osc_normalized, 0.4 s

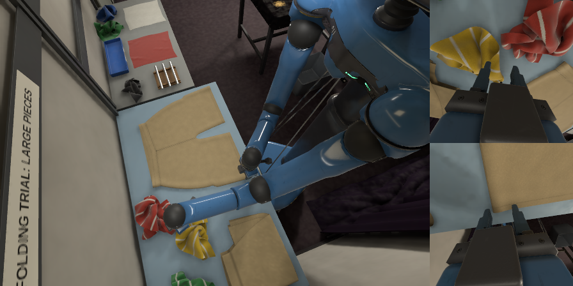R 333 109 846, 0 0 -100, 13 -99 0, 46. L 678 273 910, 14 2 -99, 44 -90 5, 46. Base. Camera 504 353 1826, -5 -40 -91, -98 21 -4

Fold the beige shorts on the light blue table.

[0.022, -0.031, -0.121, 0.006, 0.013, 0.000, 0.02, 0.000, 0.000, 0.000, 0.000, 0.000, 0.000, 0.03, 0.000, 0.000, 0.000]
